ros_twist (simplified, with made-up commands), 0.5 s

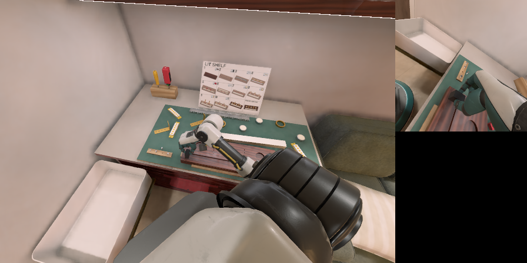R 362 -228 87, -7 9 -99, 77 64 0, 7, tips 15 31 124, 15 61 126, 7 45 62, -10 43 56, -22 42 51. Base. Head -38 52. Camera 52 -50 711, 48 -38 -79, -61 -79 0

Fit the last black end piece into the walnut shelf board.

twist: {linear: {x: 0.006, y: -0.003, z: -0.013}, angular: {x: -0.02, y: -0.02, z: 0.00}}
gripper: {position: 0.000}
thumb: {thumb_x: 0.000, thumb_y: 0.000, thumb_z: 0.000}
index: {index_x: 0.000, index_y: 0.000, index_z: 0.000}
middle: {middle_x: 0.000, middle_y: 0.000, middle_z: 0.000}
ring: {ring_x: 0.000, ring_y: 0.000, ring_z: 0.000}
little: {little_x: 0.000, little_y: 0.000, little_z: 0.000}
cmd_vel: {linear: {x: 0.000, y: 0.000}, angular: {z: 0.000}}
head: {pan: 0.00, tilt: 0.00}
